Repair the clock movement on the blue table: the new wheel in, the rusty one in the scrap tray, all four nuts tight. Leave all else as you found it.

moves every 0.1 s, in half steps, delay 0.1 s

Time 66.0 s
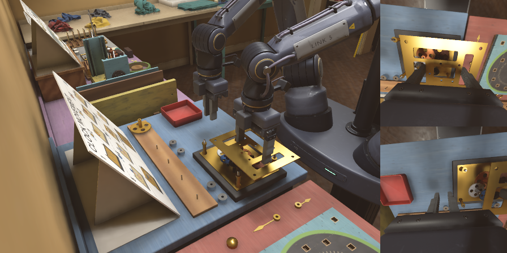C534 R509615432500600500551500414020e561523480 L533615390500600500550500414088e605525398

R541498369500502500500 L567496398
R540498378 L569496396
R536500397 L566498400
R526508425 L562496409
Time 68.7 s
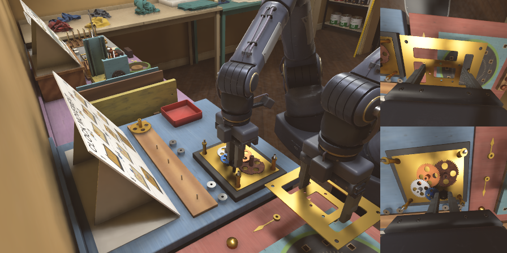C534 R521625394500600500550500413020e560531452 L559616350500600500550500414088e622521380

hold
R502500501
R502500501
hold
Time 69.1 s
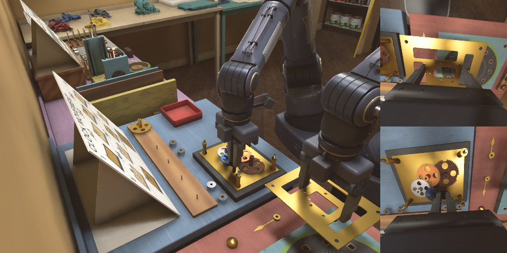C534 R521625394500600500550500413011e560530452 L559616350500600500550500414088e622521380

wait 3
R502486501
R502470501
R502448501500500500500
R502434501
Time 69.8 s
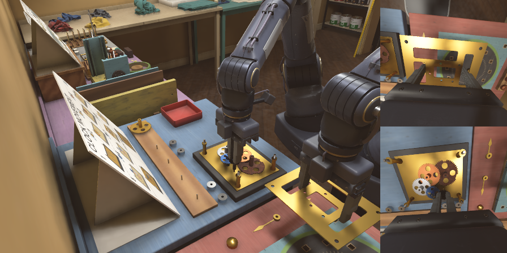C534 R521621394500600500550500413011e561530453 L559616350500600500550500414088e622521380

R494440495
R484458488
R465482474
R448494459
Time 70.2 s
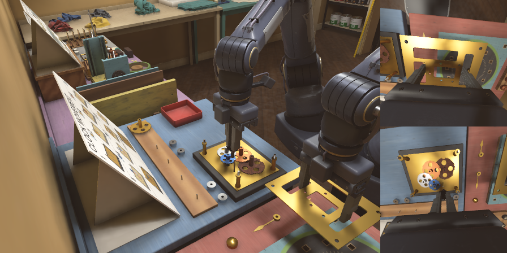C534 R519611392500600500550500413011e561529455 L559616350500600500550500414088e622521380

R435510447
R430520444
R433536446
R440546453
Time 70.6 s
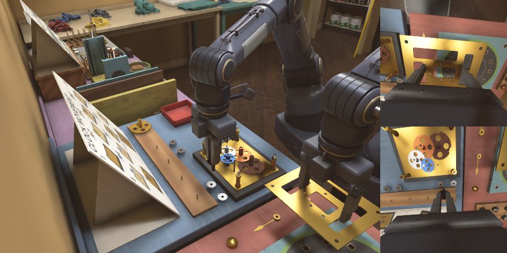C534 R505613381500600501550500413011e553539443 L559616350500600500550500414088e622521380

R456542468
R474528481
R490512493
R497504498
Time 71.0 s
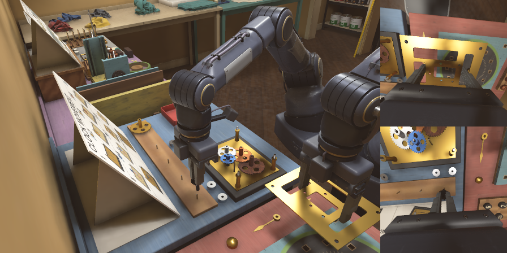C534 R497621374500600500550500413011e546550435 L559616350500600500550500414088e622521380

R500498500
hold
hold
R500502503
R500506503
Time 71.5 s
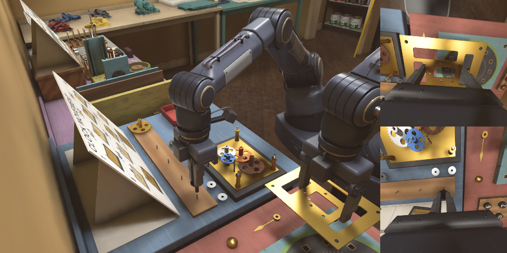C534 R496622374500600500550500413011e546551434 L559616350500600500550500414088e622521380

R502510504
R503510502
R502512501
R502516501
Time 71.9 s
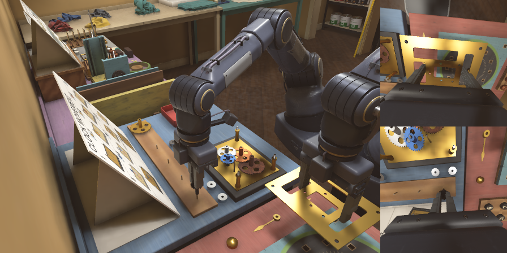C534 R496624374500600500550500413011e546551434 L559616350500600500550500414088e622521380

R500518503
R500516503
R500510503
R502506501
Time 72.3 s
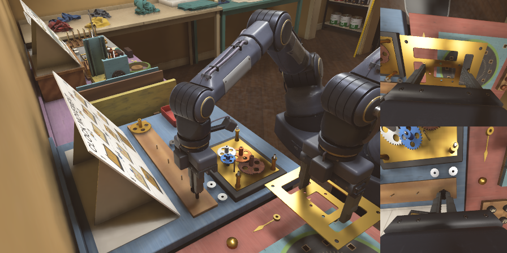C534 R496628374500600500550500413011e545552433 L559616350500600500550500414088e622521380

hold
R503500502
hold
hold
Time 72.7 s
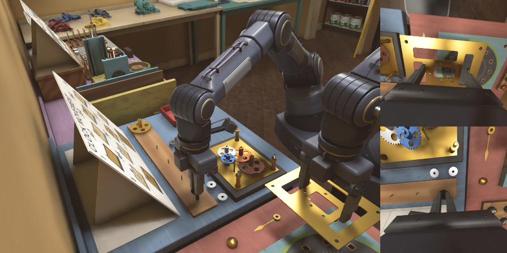C534 R496628374500600500550500413011e545552433 L559616350500600500550500414088e622521380

R500498503500500500515
R500498503500500500509
hold
hold
hold
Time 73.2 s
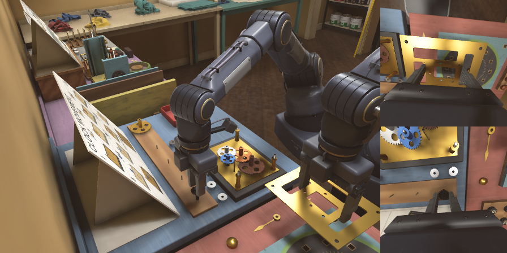C534 R496628374500600500550500413026e545552433 L559616350500600500550500414088e622521380

hold
R502496501
R502482501
R502464504
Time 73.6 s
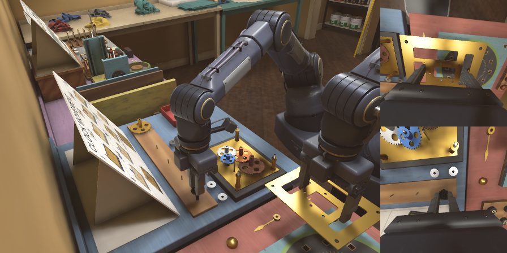C534 R496628374500600500550500413020e545552433 L559616350500600500550500414088e622521380

R509454512
R516456522
R530472540
R546488559
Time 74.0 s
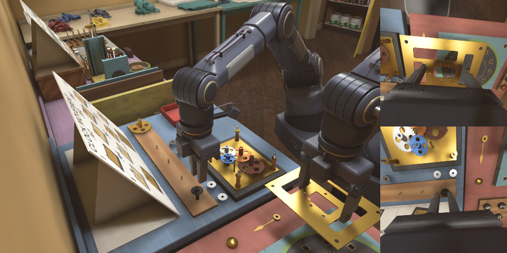C534 R498619377500600500550500413020e547548436 L559616350500600500550500414088e622521380

R560496574
R565498580
R560498577e541448560
R554500569
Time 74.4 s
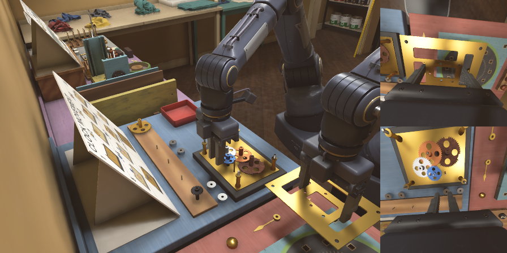C534 R511619391499600500550500413020e555535449 L559616350500600500550500414088e622521380

R539504548
R525508531
R512506514
hold
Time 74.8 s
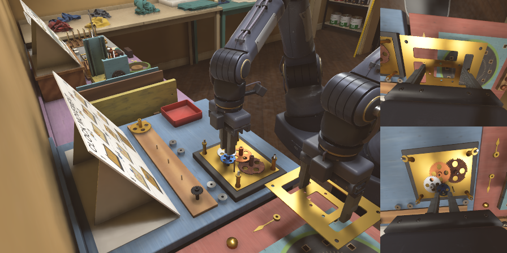C534 R517620400500600500550500413020e560528457 L559616350500600500550500414088e622522380

hold
hold
R502506501
R500514500
R502522501
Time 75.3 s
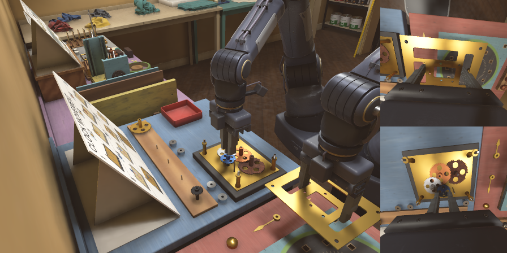C534 R518621400500600500550500413020e560528457 L559616350500600500550500414088e622522380

R502524501
R502520501
R500514503
hold
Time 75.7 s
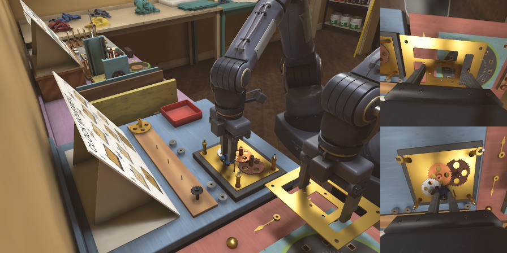C534 R518626400500600500550500413020e559529456 L559616350500600500550500414088e622522380

hold
R502498501
R502500501500500500480
hold
hold
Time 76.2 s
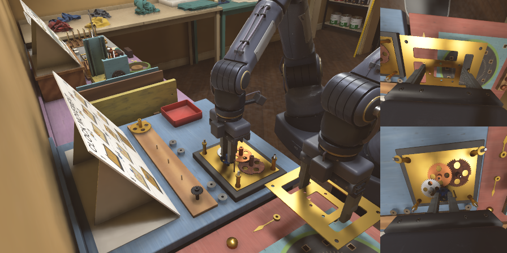C534 R518627400500600500550500413020e559530455 L559616350500600500550500414088e622522380

hold
hold
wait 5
R502486501
R502470501
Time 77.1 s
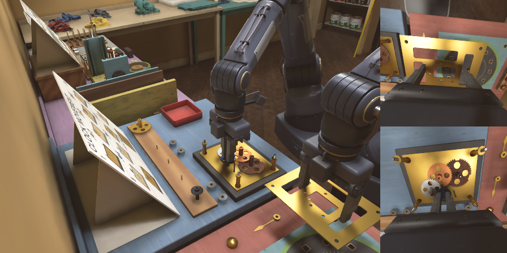C534 R518627400500600500550500413011e559530455 L559616350500600500550500414088e622522380

R502448501
R500436503
R502442501
R499460502
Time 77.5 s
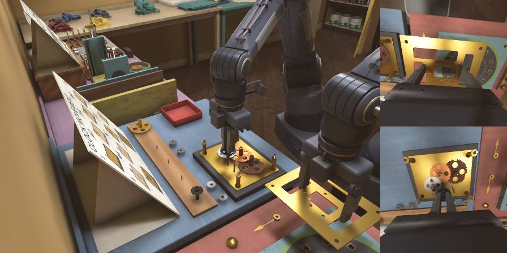C534 R518618400500600500550500413011e561528459 L559616350500600500550500414088e622522380

R491478498
R478490496
R457500488
R437502481
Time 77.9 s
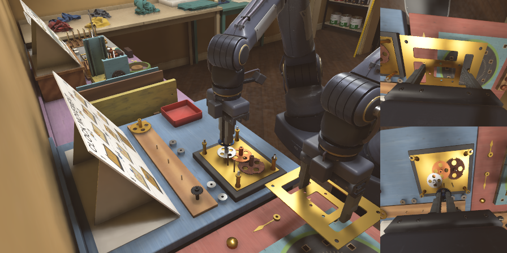C534 R515612400500600500550500413011e560528459 L559616350500600500550500414088e622522380

R418508477
R409518475
R411536477
R424548479
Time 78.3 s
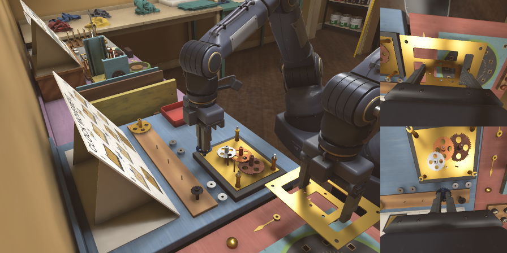C534 R499614395500600501550500413011e551536450 L559616350500600500550500414088e622522380

R446544485
R469528492
R487510498
R496502499
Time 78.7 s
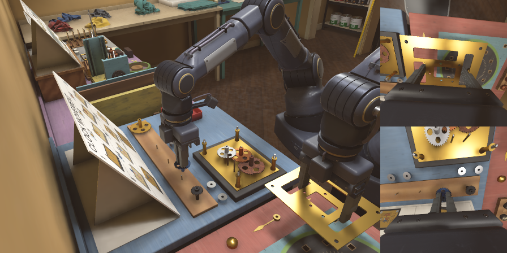C534 R487623391500600500550500413011e542546444 L559616350500600500550500414088e623522380

hold
hold
hold
R503502502
R503506502
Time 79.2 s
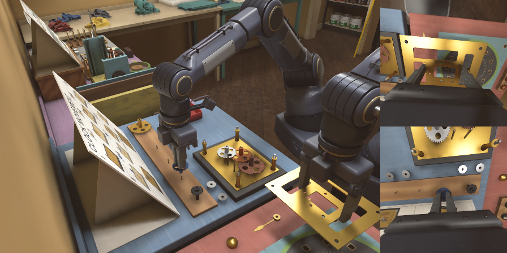C534 R486623391500600500550500413011e542546444 L559616350500600500550500414088e623522380

R502510501
R502512501
R502514501
R500514503
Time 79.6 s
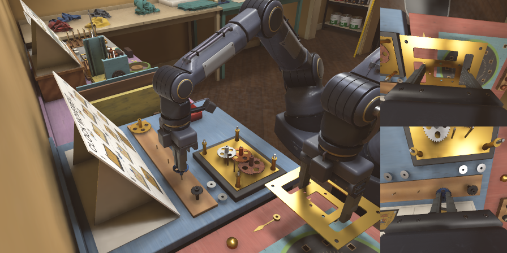C534 R486625391500600500550500413011e542547443 L559616350500600500550500414088e622522380

R500516503
R500516503
R502510501
R502506501
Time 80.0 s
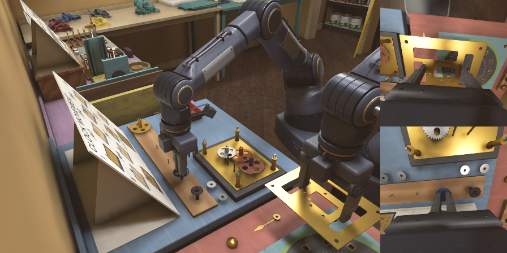C534 R486629391500600500550500413011e541548443 L559616350500600500550500414088e622522380

hold
hold
R502500501500500500514
R500500503500500500509
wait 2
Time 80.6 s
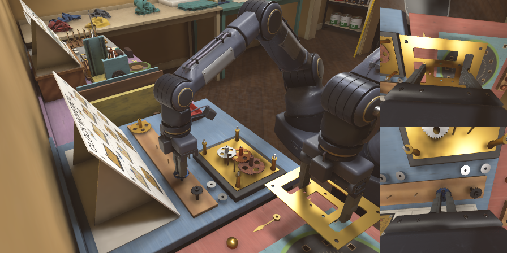C534 R486630391500600500550500413011e541548443 L559616350500600500550500414088e622522380

hold
hold
R503496502
R503488502
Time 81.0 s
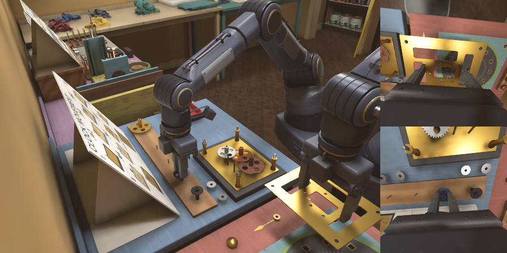C534 R486630391500600500550500413020e541548443 L559616350500600500550500414088e622522380

R502478501
R502462501
R503450502
R512454507
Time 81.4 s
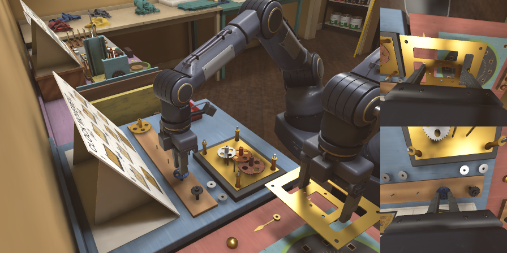C534 R486626391500600500550500413020e541547443 L559616350500600500550500414088e622522380

R524468515
R547482527
R568492540
R585498550
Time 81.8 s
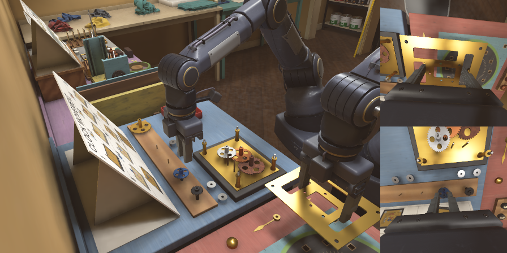C534 R491619394500600500550500413020e546541448 L559616350500600500550500414088e622522380

R595498557e557442554
R590498553e554452552
R580500546e543464546 L502496501
R557506534e527478535
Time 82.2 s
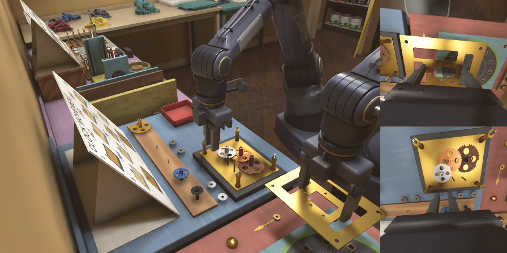C534 R509619404499600500550500413020e557529459 L559615350500600500550500414088e622521380

R533508522e514490518
R516506509
R508502503
hold
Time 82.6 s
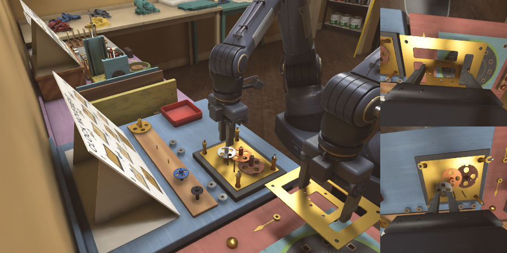C534 R517620409500600500550500413020e561526464 L559616350500600500550500414088e622522380

hold
R500498503500498500500
hold
hold
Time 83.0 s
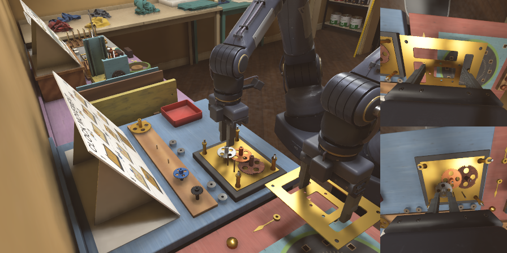C534 R518621409500600500551500414020e561526464 L559615350500600500550500414088e622522380

R502506501
R502516501
R502524501
R502526501
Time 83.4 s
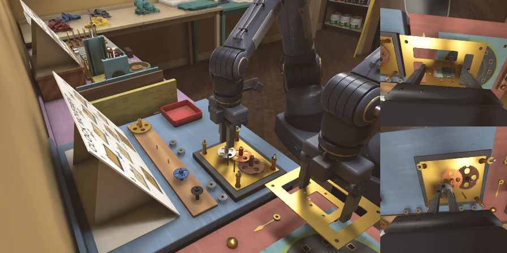C534 R518623409500600500551500414020e561526463 L559615350500600500550500414088e622522380

R502522501
R502516501
hold
hold
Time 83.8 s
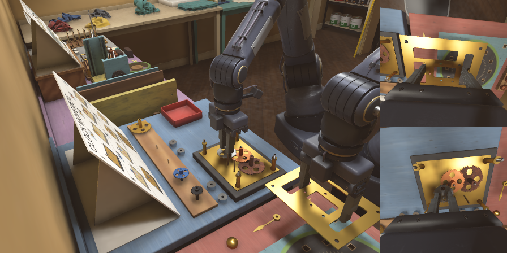C534 R518627409500600500551500414020e559527462 L559615350500600500550500414088e622522380

R502500501498500499480
hold
R500500503
hold
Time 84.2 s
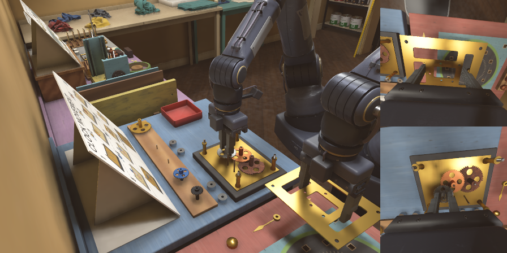C534 R518627409501600500551500414020e559527462 L559615350500600500550500414088e622522380

hold
hold
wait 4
R502486501
R502470501
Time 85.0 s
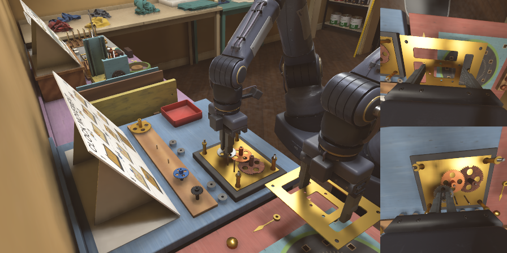C534 R518627409501600500551500414011e559527462 L559615350500600500550500414088e622522380

R502448501
R502434501
R502440501
R499458502
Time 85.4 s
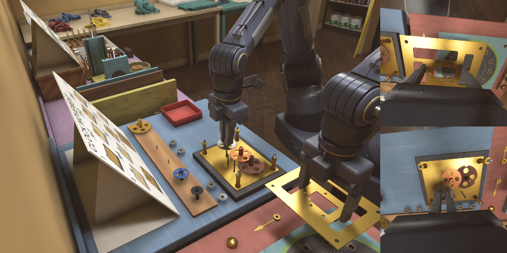C534 R518618409500600500551500414011e561526465 L559615350500600500550500414088e622522380

R489480502
R472494502
R443500500
R414500499
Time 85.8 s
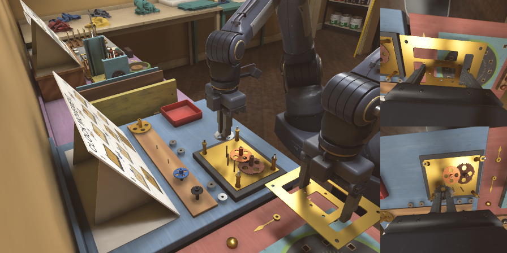C534 R515613409501600500551500414011e561525466 L559615350500600500550500414088e622522380

R390508498
R378520500
R386536500
R400546501
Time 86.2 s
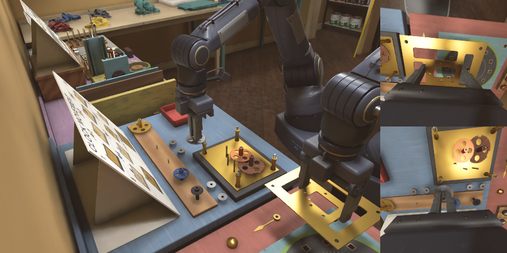C534 R493615409501600500551499414011e549533458 L559615350500600500550500414088e622522380

R431542499
R457528501
R483512500
R494502501
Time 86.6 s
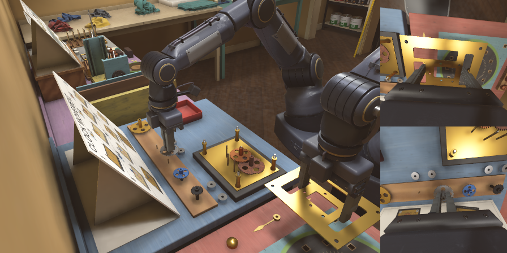C534 R477623409501600500551499414011e538543453 L559616350500600500550500414088e623522380

R500500500
hold
R502498501
hold
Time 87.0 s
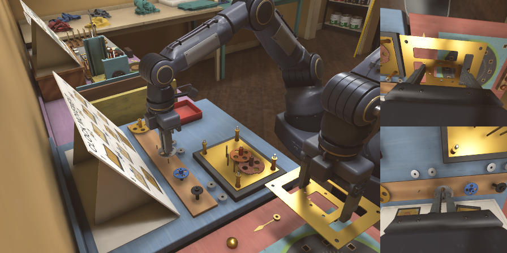C534 R476624408501600500551500414011e538544453 L559615350500600500550500414088e623522380

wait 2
R502502501
R502506501
R502510501
R502510501
R502512501
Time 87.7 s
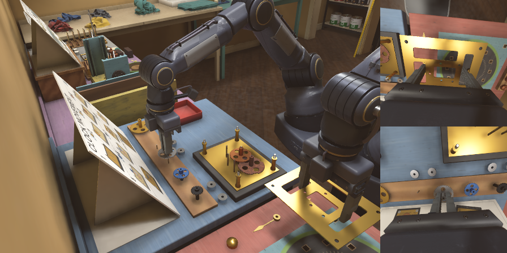C534 R476625408501600500551500414011e537545453 L559615350500600500550500414088e623522380

R502514501
R502516501
R502516501
R502512501
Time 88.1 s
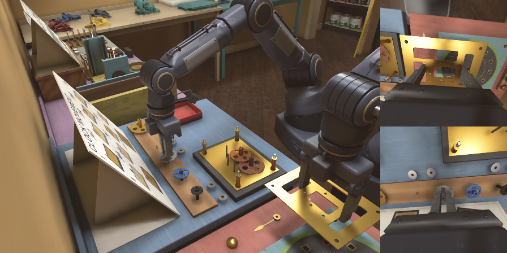C534 R476628408501600500551500414011e537545452 L559615350500600500550500414088e623522380

R502508501
hold
hold
R502500501502500501515
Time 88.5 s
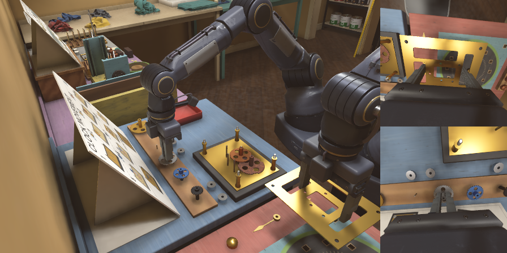C534 R476630408500600500551500414011e536546452 L559615350500600500550500414088e623521380

R502500501502500501509
hold
hold
hold
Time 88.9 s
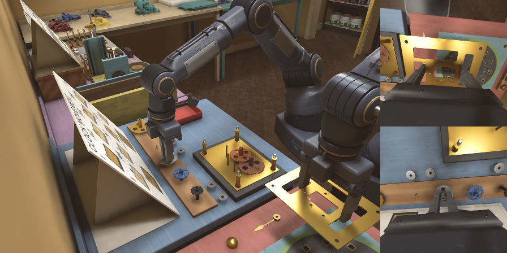C534 R476631408500600501551500414021e537546451 L559615350500600500550500414088e623522380

hold
R502496501
R502488501
R502476501
R502458501
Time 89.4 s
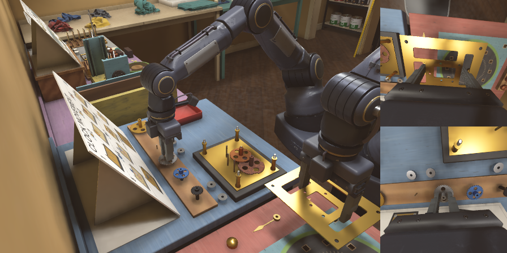C534 R476629408500600500551500414020e537546451 L559615350500600500550500414088e623522380

R504446501
R516452502
R529468501
R556484501
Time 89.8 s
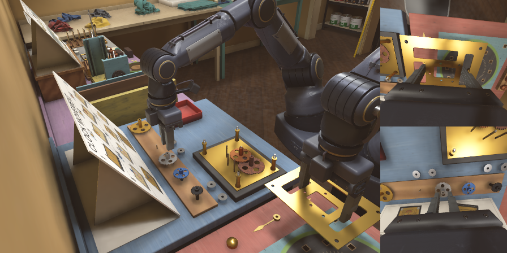C534 R478620408500600500551500414020e539543453 L559615350500600500550500414088e623522380

R583492499
R607496499
R616498501e565452523
R622500500
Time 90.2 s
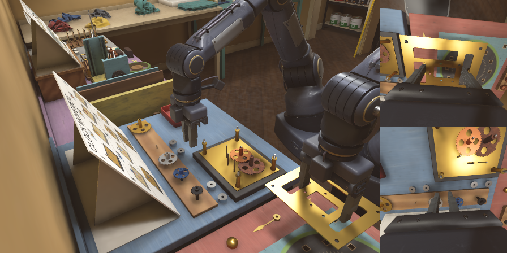C534 R496619408500600500551501414020e548534457 L559615350500600500550500414088e623522380

R623500498498502499500
R613498498
R594498500
R566504501
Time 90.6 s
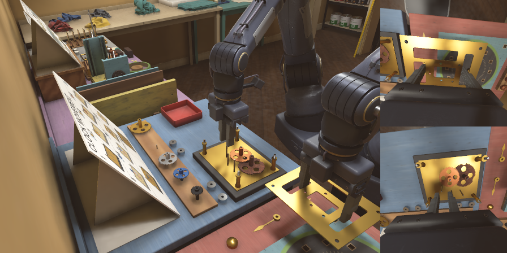C534 R520619408500600500550500413020e561526463 L559615350500600500550500414088e622521380

R542508501
R520508503
R509502502
hold
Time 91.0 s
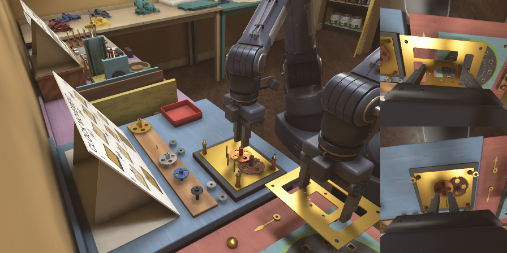C534 R527621408500600500550500413020e565524465 L559615350500600500550500414088e622521380

hold
hold
R502508501
R502516501
R500524503
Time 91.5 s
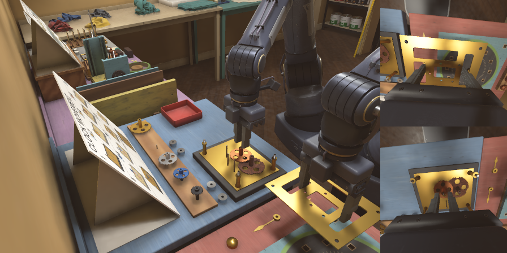C534 R528622407500600500550500413020e565524465 L559615350500600500550500414088e622521380

R499524502
R502522501
R502516501
hold
